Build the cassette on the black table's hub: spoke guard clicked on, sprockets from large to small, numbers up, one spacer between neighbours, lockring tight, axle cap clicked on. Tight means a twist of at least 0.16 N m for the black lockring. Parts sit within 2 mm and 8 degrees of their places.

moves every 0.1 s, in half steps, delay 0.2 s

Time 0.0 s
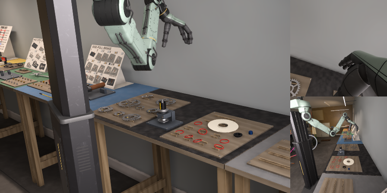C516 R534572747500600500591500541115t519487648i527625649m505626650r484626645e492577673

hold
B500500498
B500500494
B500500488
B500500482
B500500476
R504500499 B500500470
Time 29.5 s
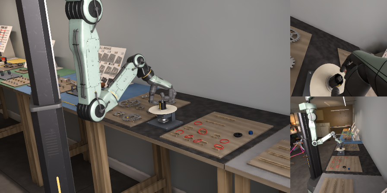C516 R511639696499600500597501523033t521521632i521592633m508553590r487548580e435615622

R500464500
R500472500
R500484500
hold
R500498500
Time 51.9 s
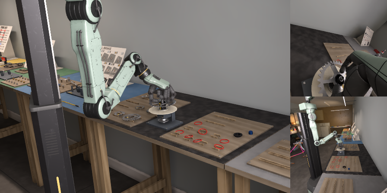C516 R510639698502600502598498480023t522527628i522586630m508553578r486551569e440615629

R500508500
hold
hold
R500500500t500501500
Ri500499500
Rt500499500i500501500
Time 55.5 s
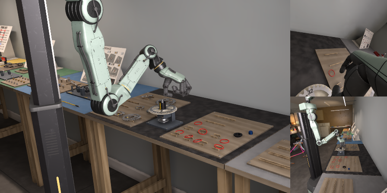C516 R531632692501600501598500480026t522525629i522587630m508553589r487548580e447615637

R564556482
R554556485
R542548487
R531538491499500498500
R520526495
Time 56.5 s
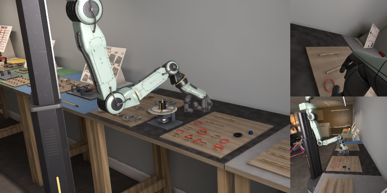C516 R553651685500600500598500480026t522525628i522588630m508553589r486549580e454614639

R500516500
R502532499
R502540499
R500538500
R500534500
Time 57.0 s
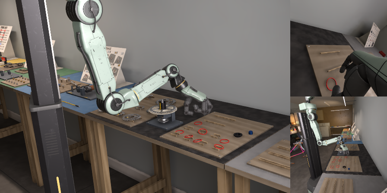C516 R553656685500600500598500480026t522525628i522588630m508553589r486549580e453614638

R500530500
R500526500
R500520500
R498514501
R498508501
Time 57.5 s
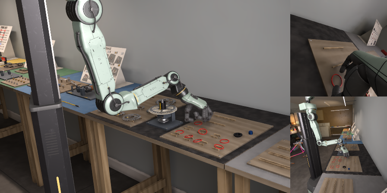C516 R553664685500600500598500480026t522525628i522588630m508553589r486549580e453614637

R499504498
hold
R500502500i500501501
hold
Rt500501500i500499501
Rt500505500i500496500
R500504500i500495500
Rt500504500i500495500
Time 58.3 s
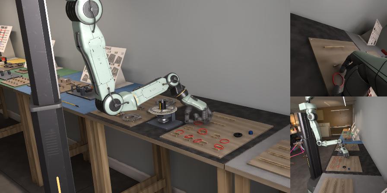C516 R553666685500600500598500480025t522525628i522587630m508553589r486549580e452614637

Ri500496501
Rt500499500i500501501
Ri500499500m500500499r500500499
Rt500503499i500496499m500500496r500500496
hold
Rm500500496r500500496
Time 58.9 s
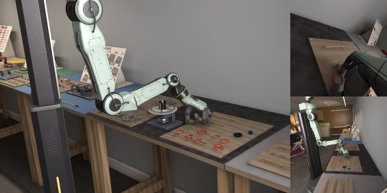C516 R553666685500600500598500480020t522529629i523583630m508553589r486549580e452614637

Rm500500496r500500497
Rm500500496r500500497
Rm500500496r500501497
hold
Rm500500497r500501497
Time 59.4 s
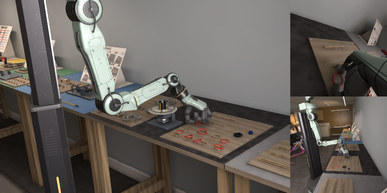C516 R553666685500600500598500480019t522529629i523582630m508553583r486549574e452614637

hold
hold
R498502501
R498500501
R500496500
R500490500
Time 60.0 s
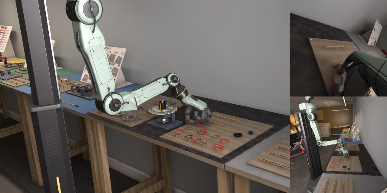C516 R553666685500600500598500480019t522529629i523582630m508553578r486550570e452614637

R500484500
R500480500
R500478500
R500482500
R500488500
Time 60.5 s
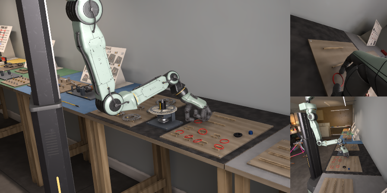C516 R553663685500600500598500480019t522529629i523582630m508553578r486550570e452614637

hold
hold
hold
R494480502
R487456505498498501500
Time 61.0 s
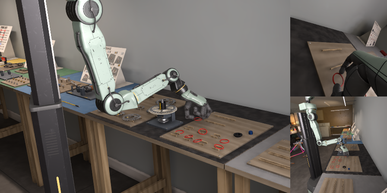C516 R553660685500600500598500480019t522529629i523582630m508553578r486550570e452614637

R473432507498494501500
R457416511500492500500
R446416515500492500500
R438426518498492501500
R435438519499490503500
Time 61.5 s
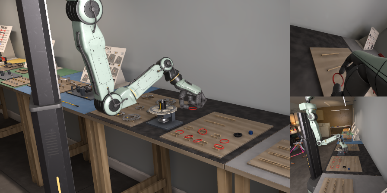C516 R545644687501600500599499484019t522529629i523582630m508553578r486550570e451614637

R433452520499488503500
R428470519499488503500
R424484520499490503500
R424494520499490503500
R430500518499490503500
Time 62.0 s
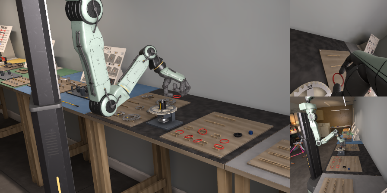C516 R527630692501600499600499493019t522529629i523582630m508553578r486550570e446615635

R442508516499490503500
R458514513499490503500
R477522506501492502500
R492526503501494502500
R498524501
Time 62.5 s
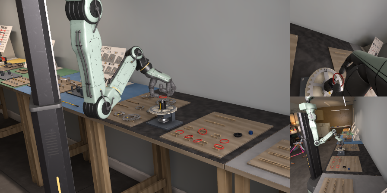C516 R511632696501600498600500503019t522529629i523582630m508553578r486550570e440615629

R500516500
R500508500
hold
hold
hold
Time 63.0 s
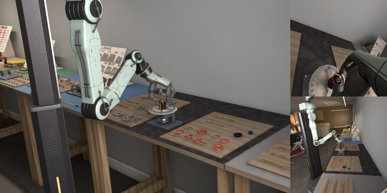C516 R511636697500600498600500504019t522529629i523582630m508553578r486550570e438615627

R500502500497498499500
R500506500
R501506502
hold
R500504500
hold
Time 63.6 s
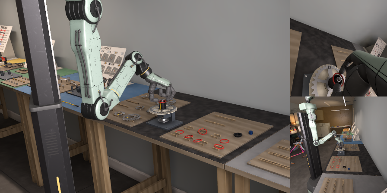C516 R511637697500600497600500505019t522529629i523582630m508553578r486550570e438615626

R500504500
R500504500
hold
hold
hold
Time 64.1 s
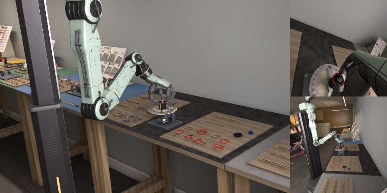C516 R511638697500600497600500505019t522529629i523582630m508553578r486550570e438615626

R500512500
R500522500
R500522500
R500514500
hold
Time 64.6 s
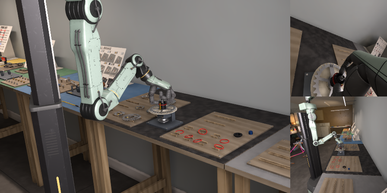C516 R511641697500600497600500505019t522529629i523582630m508553578r486550570e437615625

R500502500i501495498r500501499
hold
hold
Rt500502499i500497499
Rt500501500i500499500
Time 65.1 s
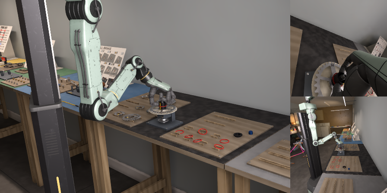C516 R511643697500600497600500505019t522529629i523582630m508553578r486551569e437615624

R500498500t500499500i500501500
hold
Rt500498500i500502500
Rt500497500i499504500m500499505r500498505
Rm500500507r500499506
Rm500500507r500499507
Rm500500504r500499505
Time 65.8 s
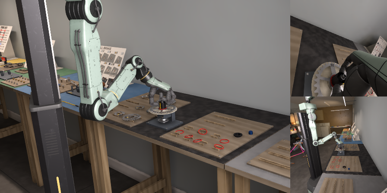C516 R511643697500600497600500505022t522527629i523585630m508553579r486550570e437615624

Rm500500504
R500498500m500500504
R500496500m500500504
R500494500
R500490500
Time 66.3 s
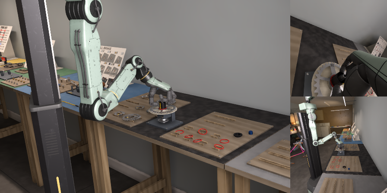C516 R511642696500600497600500505025t522526629i522587630m508552588r486548578e437615624

R500484500m500500499
R500476500r500500501
R500468500
R500462500r500500501
R501460502r500500501
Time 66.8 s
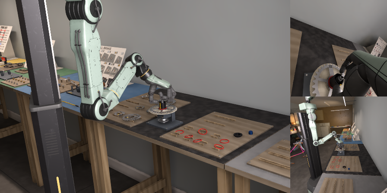C516 R511638697500600497600500505025t522526629i522587630m508552589r486548578e438615626

R500468500
R500478500498500501500
R502488499
hold
hold
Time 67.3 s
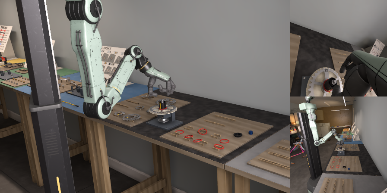C516 R511630697500600497600500505025t522526629i522587630m508552589r486548579e440615630

hold
R502502523500494500500t500497500i500503500
R503502545500488500500t500496501
R506504559500478500500i500503501
R507506568501470502500
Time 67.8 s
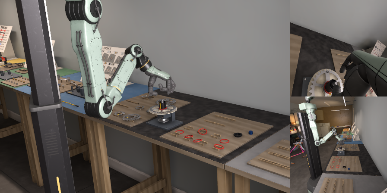C516 R511629700500600496600500508027t522524629i522589630m508552589r486548579e441615631

R508508569501462502500
R507510568503458501500
R506512566503454501500
R506514566503450501500
R507514568504446501500
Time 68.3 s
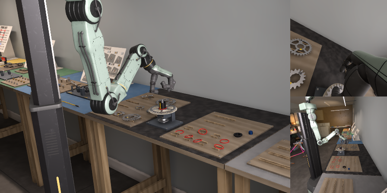C516 R513632718500600496592501540030t522522630i522590631m508552589r486548579e446614639

R507518568505444502500
R507520568503444503500
R508520565503444501500
R506520566504442501500
R506520566504442501500m500500501
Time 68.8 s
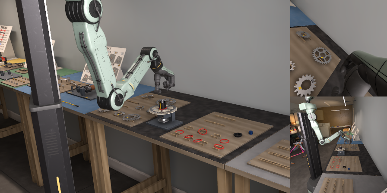C516 R514637737500600496559503581030t522522630i522590631m508552589r486548579e453613647

R508520565503442501500
R508520565503442503500
R508520565503444503500
R508520565504448501500
R507520561504452501500
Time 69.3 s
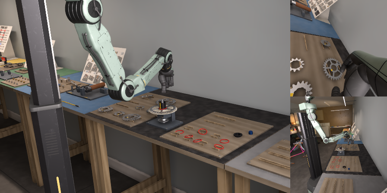C516 R516642755500600498508502600030t522522630i522590631m508552590r486548579e465607660

R505518557503456501500
R504516554503462501500
R504514547502466499500
R503512539502468499500
R504508528503470501500
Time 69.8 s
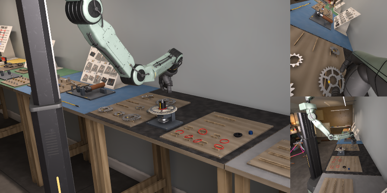C516 R518648771500600499466501594030t522522630i522591631m508552590r486548579e478594676

R502504518503476501500
R501502508502488499500
hold
hold
R502498499500500500500
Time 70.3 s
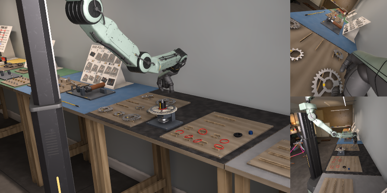C516 R518650777500600500447500585030t522522630i522591631m508552590r486548579e486582687

hold
hold
R500516500
R497532499
R498538501
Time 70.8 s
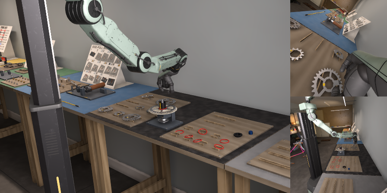C516 R518650777500600500447500585030t522522630i522591631m508552590r486548579e486582687

R501538502
R500534500
R499530498
R500524500
R500520500
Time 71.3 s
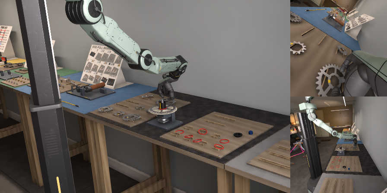C516 R518660777500600500447500585030t522522630i522591631m508552590r486548579e487579689

R500514500
R500508500
R500504500
Rt499500500
hold
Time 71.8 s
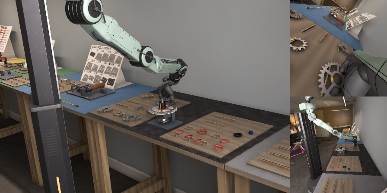C516 R518664777500600500448500585030t522522630i522591631m508552590r486548579e489576691

hold
Rt500503499i500497499
Rt500505499i500495499
hold
R500502500i501496500
Ri500498499m500500499
Rt500503499i500497498m500500496r500500497
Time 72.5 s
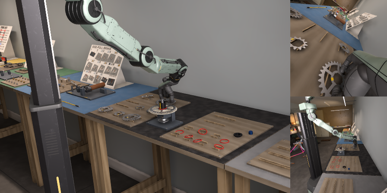C516 R518664777500600500448500585025t522525629i522587631m508552590r486548579e489576691

Ri500497499r500500496
Rm500500496
Rm500500496r500500497
Rm500500496r500500497
Rm500500496r500500497
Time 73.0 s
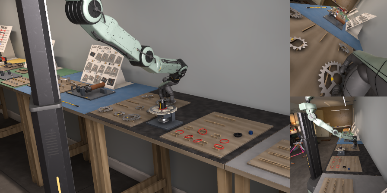C516 R518664777500600500448500585024t522526628i522586630m508552586r486548576e489576691

Rm500500496r500501497
hold
R500500500m500501498r500501498
R498498501
R498492501m500501499r500501498
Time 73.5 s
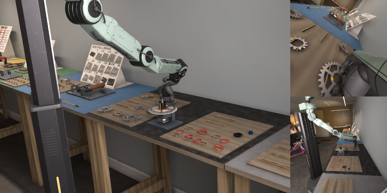C516 R518664777500600500447500585024t522526629i522586630m508552579r486549571e489576691

R500486500
R500482500t501504499i501496499
R499480498
R499478498
R502484499
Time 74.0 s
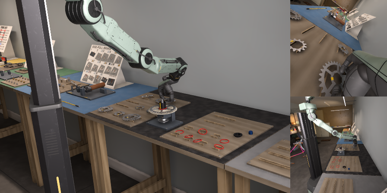C516 R518662777500600500448500585024t522527628i522586630m508554578r486550569e488578690

R500492500
hold
hold
hold
R500490481
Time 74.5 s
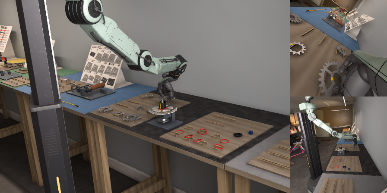C516 R518658777500600500447500585024t522527629i523586630m508554578r486550569e487580688

R499482462500502500500
R497478450502504499500
R493472445502506499500
R494472441500506500500
R496474440498506501500
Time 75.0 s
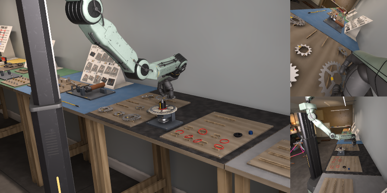C516 R518654769501600501449500586024t522527629i523586630m508554578r486550569e483589681

R494470434498506501500
R495466425500508500500
R494462417500510500500
R491458410500512500500
R492456405499514498500
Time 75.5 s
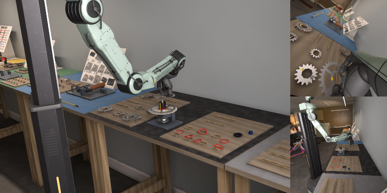C516 R516646751502600502456499590024t522527629i523586630m508554578r486550569e475601665

R492454399499514498500
R492454393500516500500
R492462393500516500500
R491470397500516500500
R491482408499516498500
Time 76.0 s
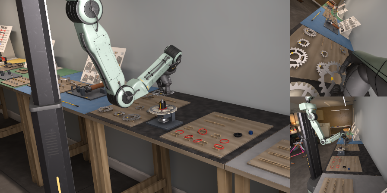C516 R514634726504600503467498595024t522527629i523586630m508554578r486550569e465610648

R492494418499514498500
R494504430498514501500
R496510442498512501500
R498520465500510500500
R500530487499510498500
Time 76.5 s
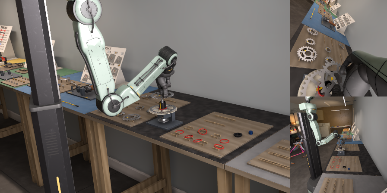C516 R512631700506600504483497598024t522527629i523586630m508554578r486550569e453614635

R499528498
R498518501500502500500
R500508500
hold
hold
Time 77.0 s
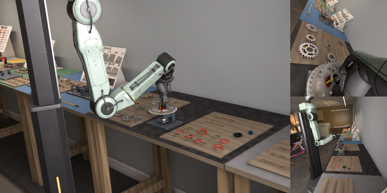C516 R512637697507600504488496599024t522527629i523586630m508554578r486550569e446615631

hold
R500502500497500499500
R500504500
R500504500
R500504500
